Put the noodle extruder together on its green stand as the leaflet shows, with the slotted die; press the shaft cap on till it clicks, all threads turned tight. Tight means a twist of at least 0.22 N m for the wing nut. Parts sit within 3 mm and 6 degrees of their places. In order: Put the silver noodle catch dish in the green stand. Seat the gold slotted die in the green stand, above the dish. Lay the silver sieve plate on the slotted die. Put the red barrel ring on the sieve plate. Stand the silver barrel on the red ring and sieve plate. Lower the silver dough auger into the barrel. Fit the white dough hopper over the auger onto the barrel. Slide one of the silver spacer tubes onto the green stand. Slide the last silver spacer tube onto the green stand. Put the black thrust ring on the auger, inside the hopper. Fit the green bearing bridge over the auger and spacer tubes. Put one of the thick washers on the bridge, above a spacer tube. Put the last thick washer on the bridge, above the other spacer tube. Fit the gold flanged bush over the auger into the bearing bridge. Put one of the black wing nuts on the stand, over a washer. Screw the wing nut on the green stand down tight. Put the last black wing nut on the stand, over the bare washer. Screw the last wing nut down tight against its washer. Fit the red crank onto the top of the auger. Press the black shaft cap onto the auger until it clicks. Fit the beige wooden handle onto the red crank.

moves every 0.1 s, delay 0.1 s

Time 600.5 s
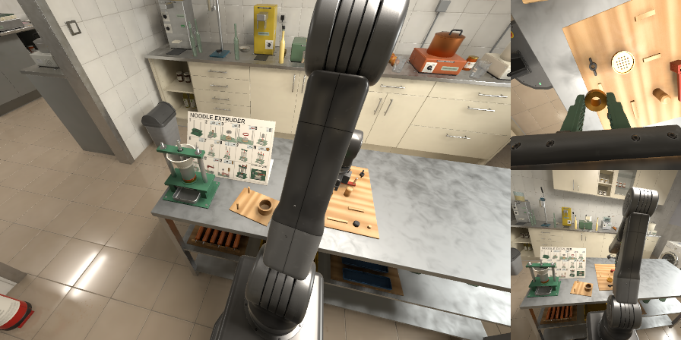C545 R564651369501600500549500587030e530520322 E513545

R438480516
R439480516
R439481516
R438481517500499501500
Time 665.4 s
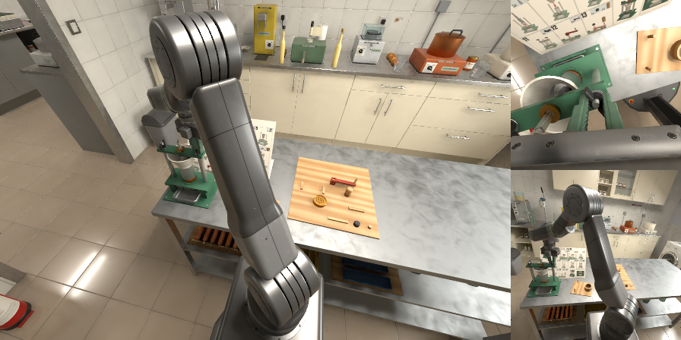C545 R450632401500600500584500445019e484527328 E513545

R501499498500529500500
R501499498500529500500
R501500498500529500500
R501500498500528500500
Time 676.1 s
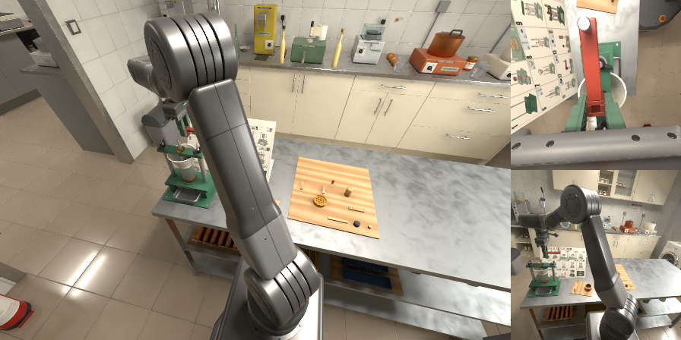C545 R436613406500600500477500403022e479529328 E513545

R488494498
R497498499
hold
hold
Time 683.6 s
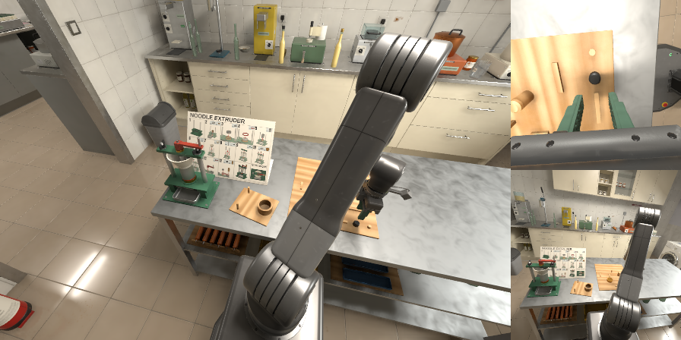C545 R605676357499600500474500403035e563537335 E513545

R502514499
R500505500
hold
hold
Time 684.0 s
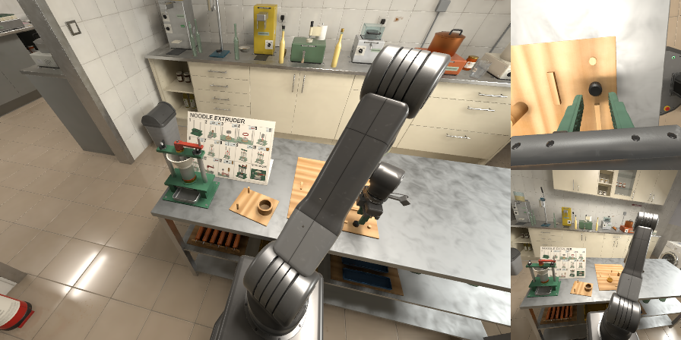C545 R606680357500600500474500403035e566540337 E513545

hold
hold
R498499499
R497499500
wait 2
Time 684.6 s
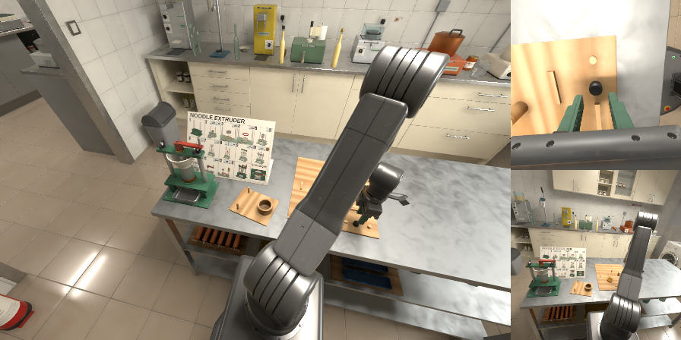C545 R605680357500600500474500403035e566540337 E513545

hold
R499510499
R499521499
R499526499
R500523499
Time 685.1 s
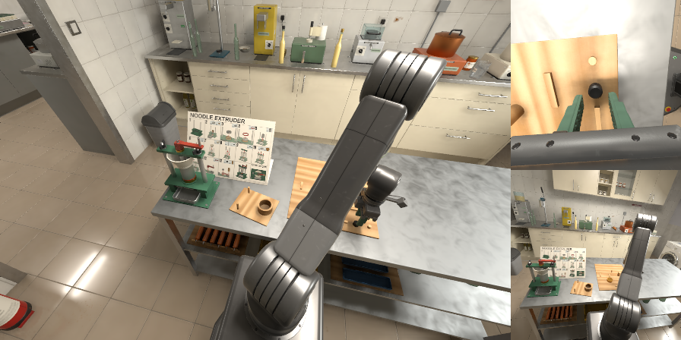C545 R605686357500600500474500403035e569545341 E513545

R499514499
hold
hold
R499499500500500500465
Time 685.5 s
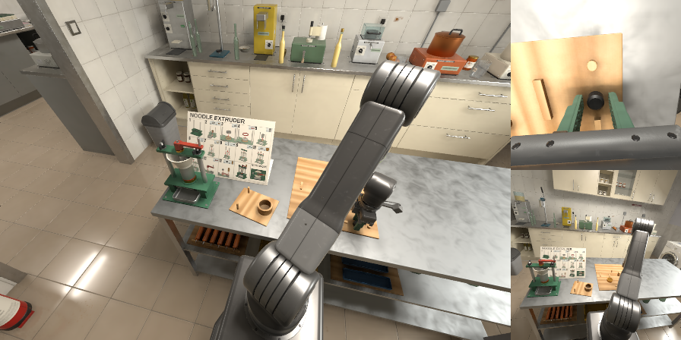C545 R605691357500600500474500403035e571548343 E513545

hold
hold
hold
hold
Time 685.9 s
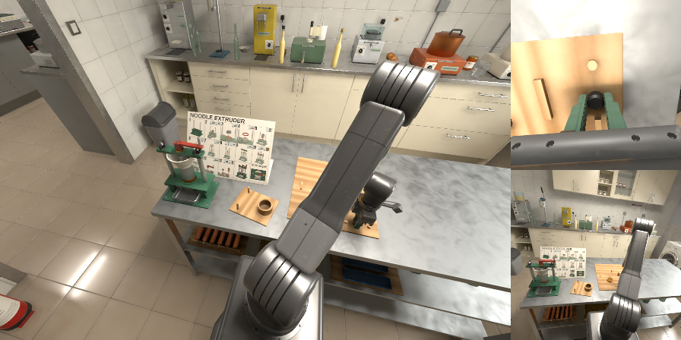C545 R605691357500600500474500403023e571548343 E513545

hold
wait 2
R499488499
R497477499
R488468502
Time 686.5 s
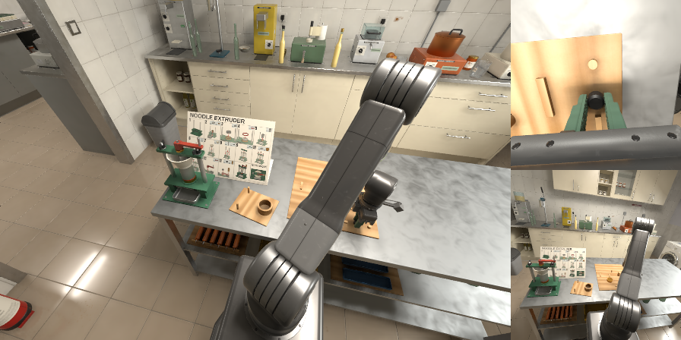C545 R605686357500600500474500403023e568544340 E513545

R477463506
R465460509
R456460511500499500500
R452460512
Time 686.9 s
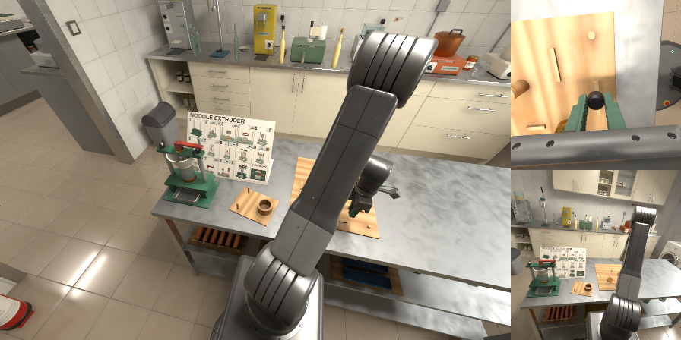C545 R592670361501600500475500403023e553531334 E513545

R451459512
R451459512
R451459512
R451460512
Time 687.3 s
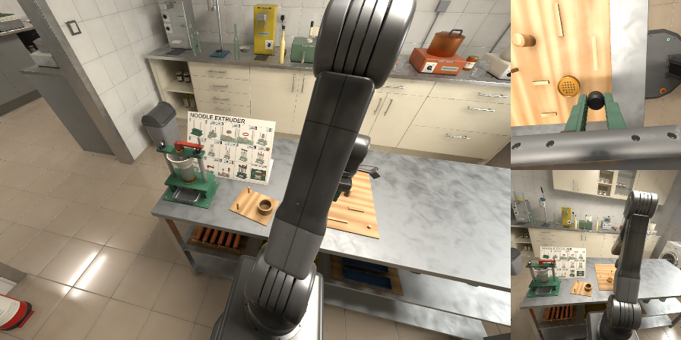C545 R571652367501600500475500403023e534520323 E513545

R452460513
R452459514
R451459514500499501500
R450461513
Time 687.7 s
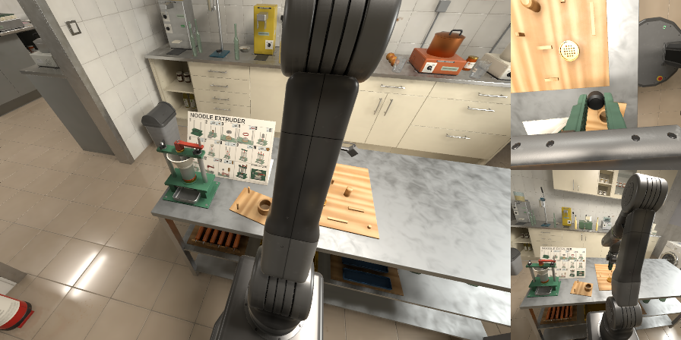C545 R550635373501600500475500403023e522515309 E513545

R449463514
R448466514
R447468515
R445470516
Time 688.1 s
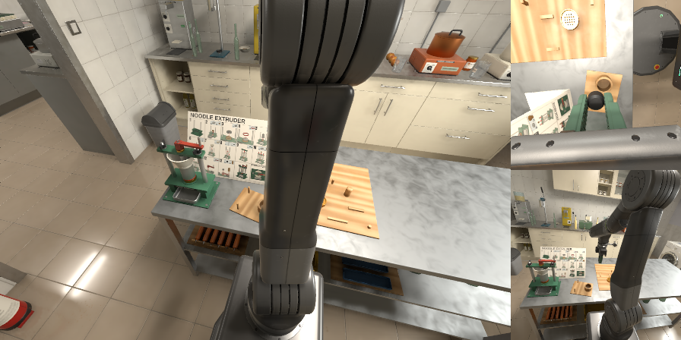C545 R527620379501600500476500403023e516513300 E513545

R443473516
R442476516500499501500
R441479517
R440482517
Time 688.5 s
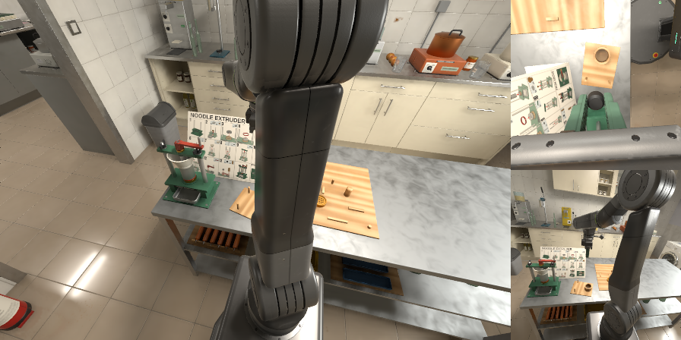C545 R502609386501600500476501403023e511513301 E513545

R440485517
R439488517
R439490518
R438492518
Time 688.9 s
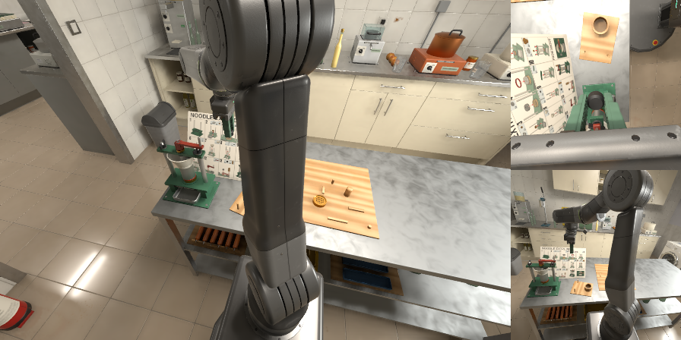C545 R476603393501600500476500403023e503515309 E513545

R438493517500499501500
R439493517
R440494517
R443497516
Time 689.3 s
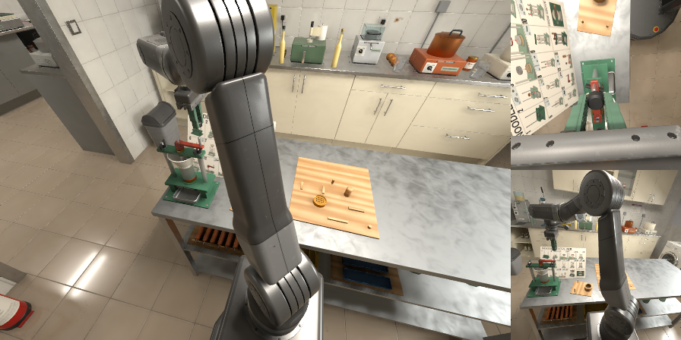C545 R450600400501600500477500403023e490521319 E513545

R449501513
R462513510
R475523507
R488526503
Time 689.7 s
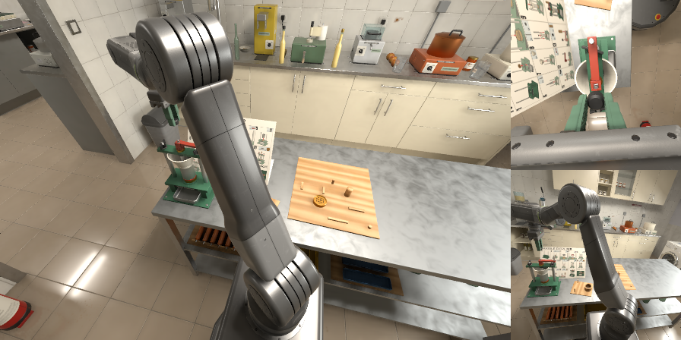C545 R432605405500600500477500403023e479529327 E513545

R496523500
R500514499
hold
hold
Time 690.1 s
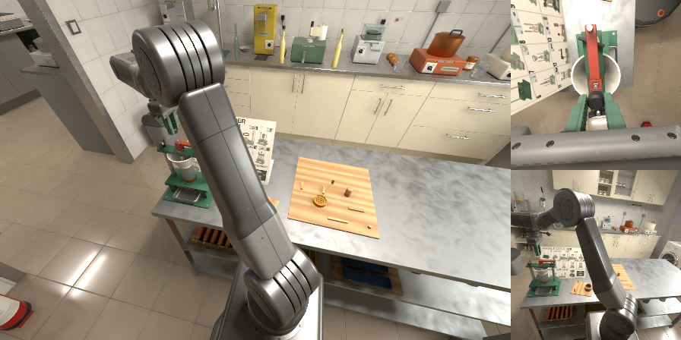C545 R431612406500600500477500403023e477530329 E513545

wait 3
R503499498
hold
hold
R501499499
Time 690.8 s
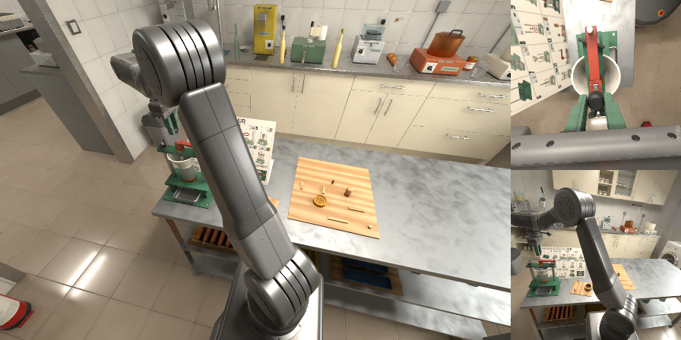C545 R431612405500600500477500403023e478530328 E513545

hold
R501500499
R501507499
R501514499
R501516499
R501514499
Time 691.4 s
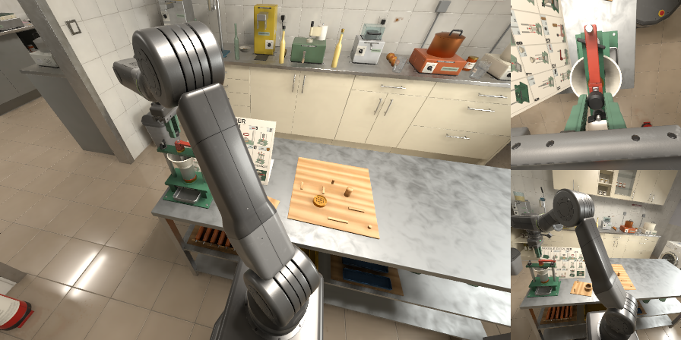C545 R431617405500600500477500403023e477531329 E513545

R501511498
R501508499
R501505499
hold
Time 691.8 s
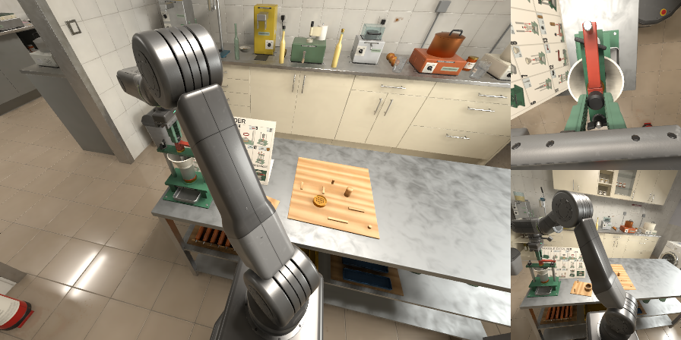C545 R431621405500600500477500403023e476531330 E513545

hold
hold
R501501499
R501504499
R500505499
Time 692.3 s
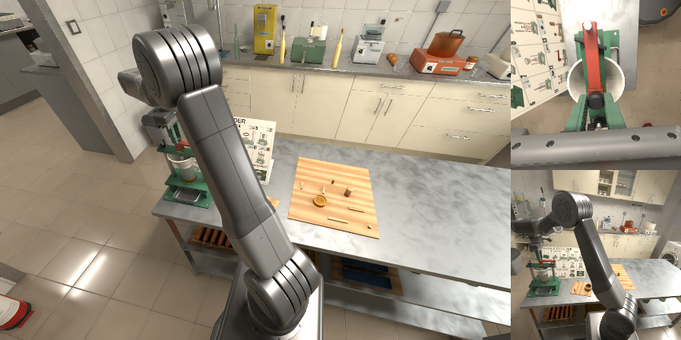C545 R431622405500600500477500403023e476532330 E513545

R500505499
hold
hold
hold
R501502499
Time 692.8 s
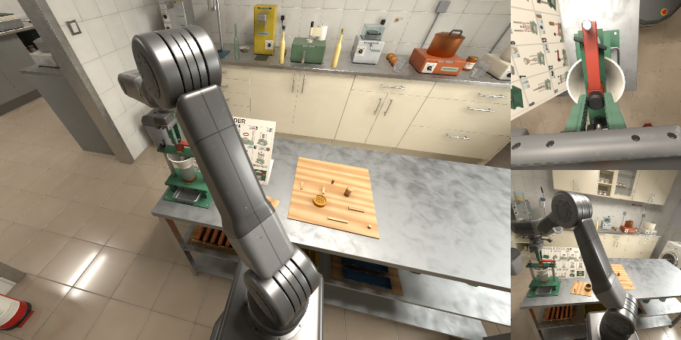C545 R431623406500600500477500403023e475532331 E513545

R501500499
R501499499
hold
hold
R501499499500499500511
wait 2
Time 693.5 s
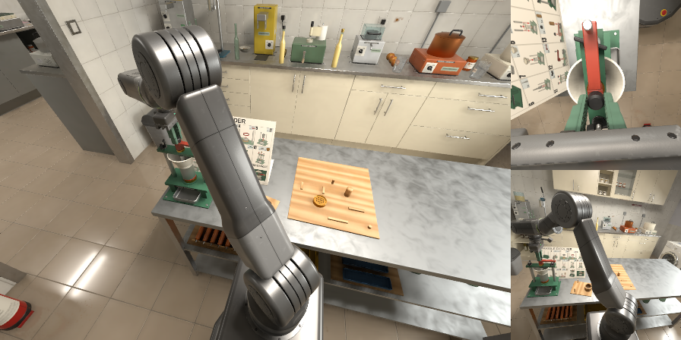C545 R431622405500600500478500402023e476532330 E513545

hold
hold
hold
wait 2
R501488499
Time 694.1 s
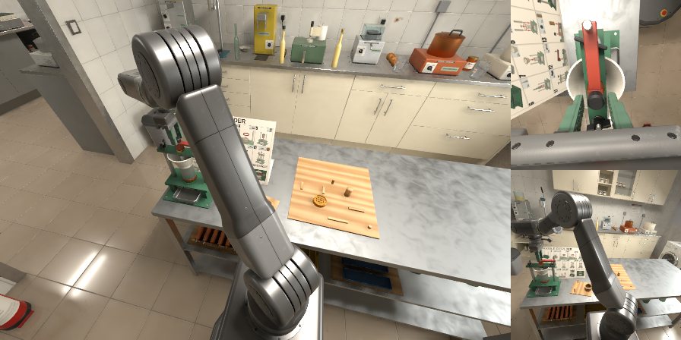C545 R431622405500600500478500402034e476532330 E513545

R502476499
R509466498
R518463498500501501503
R532471497
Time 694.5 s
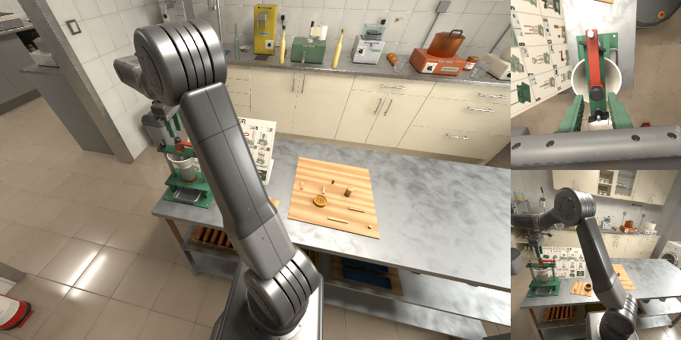C545 R435610405500600500478500403034e480528327 E513545

R545483497500500500500
R556493496
R563498495
R566501495
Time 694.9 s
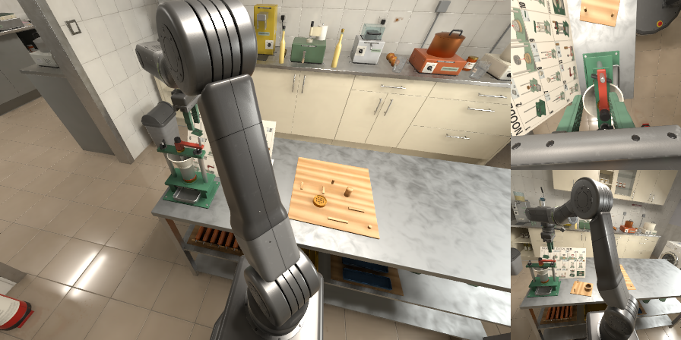C545 R458606404499600500478500403037e492522321 E513545

R567501496
R566502496500501499500
R566503495
R566506495
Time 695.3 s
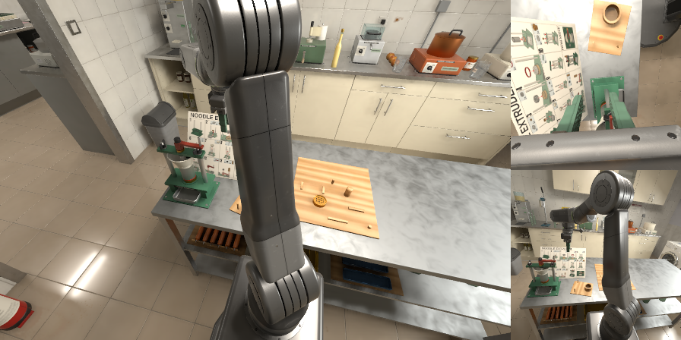C545 R486607402499600500477500403037e504518316 E513545

R566508495
R566511496
R565513496
R564517496
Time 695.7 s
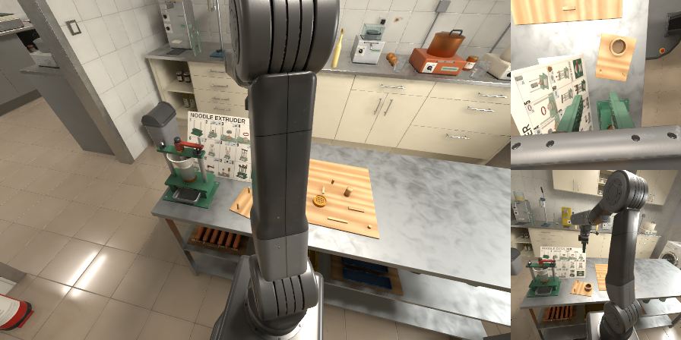C545 R514612400499600500477500403037e512516315 E513545

R563519496500501499500
R562522496
R561525496
R560528496
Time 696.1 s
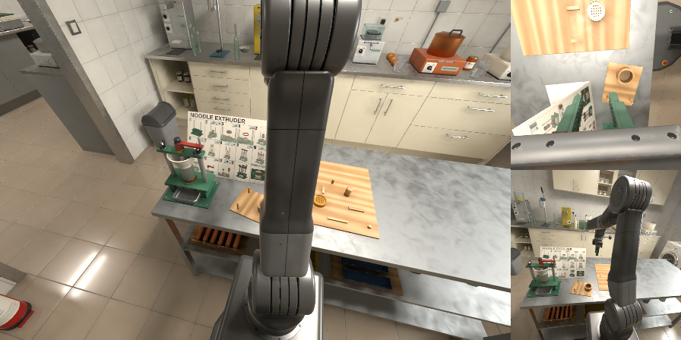C545 R541621399499600500476500403037e520518321 E513545

R559529497
R558531497
R558533497
R557533496500501500500
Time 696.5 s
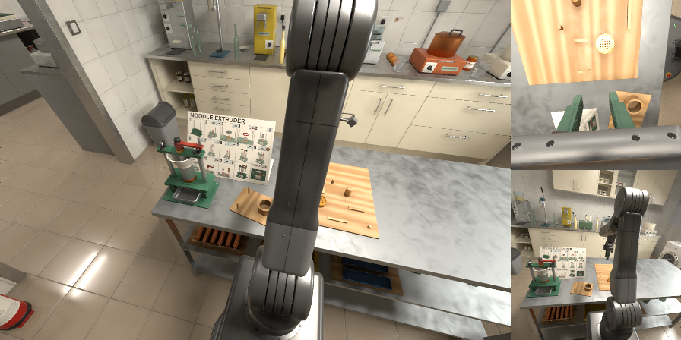C545 R567635397499600500476500403037e531523330 E513545

R557533496
R557534497
R556534497
R552533497
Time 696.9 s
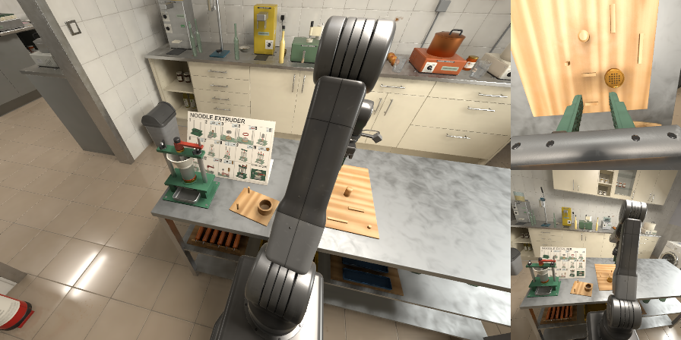C545 R591649396499600500475499403037e546533340 E513545

R546533497
R535537498
R524541499
R512536499
